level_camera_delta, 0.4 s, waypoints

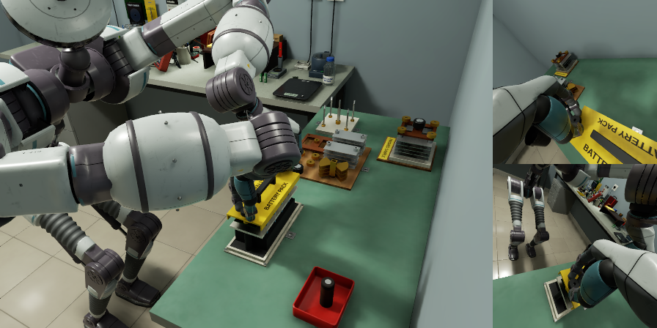R -26 536 648, -1 100 0, -25 0 97, 14, tips 18 40 153, 34 76 154, 9 74 154. L 63 535 817, 0 100 1, -88 1 -48, 15, tips 24 -40 153, 34 -76 154, 8 -75 154. Base. Camera 674, -3 54 84, 100 5 0

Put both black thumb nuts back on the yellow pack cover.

R499500500500593499486t503508498i498492498m500498499 L501500502500591500486t498491498i498504499m500506497 B500500500
